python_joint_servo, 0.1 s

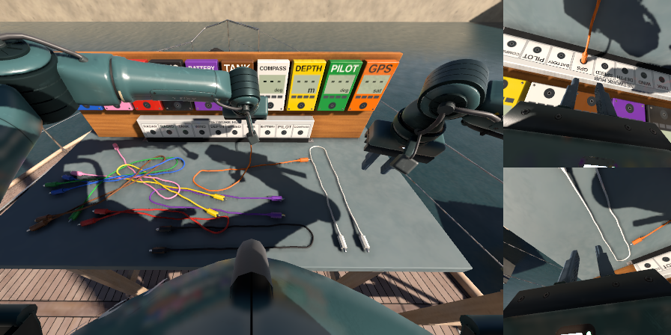R joints 94 69 -85 125 -98 93 -105, 413 -294 132, 25 -9 -97, 34 94 0, 31. L joints 103 14 -106 88 -121 68 -96, 608 15 140, 68 0 -73, 0 100 0, 31. Torso joints 361. Base. Head 0 46. Camera 110 0 440, 70 0 -72, 0 -100 0
right.servo_j([1.636, 1.207, -1.477, 2.178, -1.719, 1.615, -1.841])
right.gripper.move(0.031)
left.servo_j([1.794, 0.251, -1.845, 1.534, -2.109, 1.186, -1.679])
left.gripper.move(0.031)
torso.move(0.361)
base.move(0.000, 0.000, 0.000)
head.move(0.000, 0.801)

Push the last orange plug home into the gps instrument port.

right.servo_j([1.606, 0.988, -1.499, 2.000, -1.756, 1.670, -1.517])
left.servo_j([1.908, 0.360, -1.759, 1.588, -1.879, 1.285, -1.842])
